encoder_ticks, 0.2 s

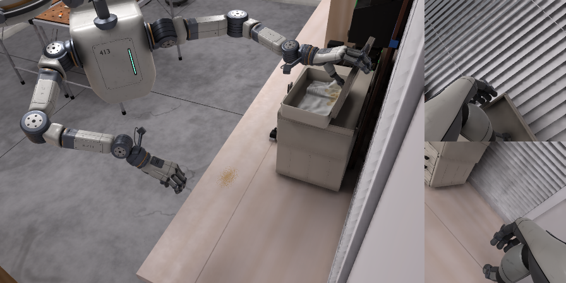R joints 70 25 -97 91 59 -31 15, 452 69 298, 8 12 -99, 47 87 14, 36, tips 15 21 125, 21 72 125, 4 72 125, -13 73 122, -28 75 109. L joints 145 96 -148 75 -19 -21 105, 485 680 572, 63 52 -57, -45 -35 -82, 70, tips 15 -5 125, 21 -90 125, 4 -90 125, -12 -90 122, -28 -92 108. Torso joints 938. Camera 1235 44 1207, -71 16 -69, 30 95 -9
2841,2328,946,3078,2723,1692,2218,36,15,21,125,21,72,125,4,72,125,-13,73,122,-28,75,109,3702,3137,368,2900,1831,1805,3238,70,15,-5,125,21,-90,125,4,-90,125,-12,-90,122,-28,-92,108,938

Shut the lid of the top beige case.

2841,2327,946,3078,2722,1692,2218,35,14,21,125,21,72,125,4,73,125,-13,73,122,-27,75,109,3659,3147,375,2917,1758,1783,3326,70,15,-5,125,21,-90,125,4,-90,125,-13,-90,122,-28,-92,108,938
